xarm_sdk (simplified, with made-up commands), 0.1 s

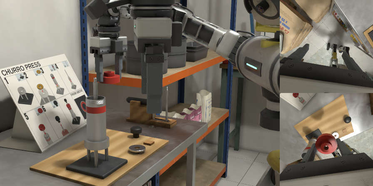R 468 -246 1054, 1 1 -100, -73 -68 -1, 65. L 390 334 1134, 0 0 -100, 0 -100 0, 110. Base. Camera 440 917 1275, -6 -97 -23, -100 6 0
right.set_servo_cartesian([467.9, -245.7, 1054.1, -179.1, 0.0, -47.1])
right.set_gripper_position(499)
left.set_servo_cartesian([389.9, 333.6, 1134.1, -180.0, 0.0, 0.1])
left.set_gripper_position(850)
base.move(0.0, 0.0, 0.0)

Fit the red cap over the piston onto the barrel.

right.set_servo_cartesian([473.4, -228.9, 1077.2, -179.1, 0.0, -31.1])
right.set_gripper_position(422)
left.set_servo_cartesian([389.9, 333.7, 1134.0, -180.0, 0.0, 0.1])
base.move(-0.1, 0.0, 0.0)
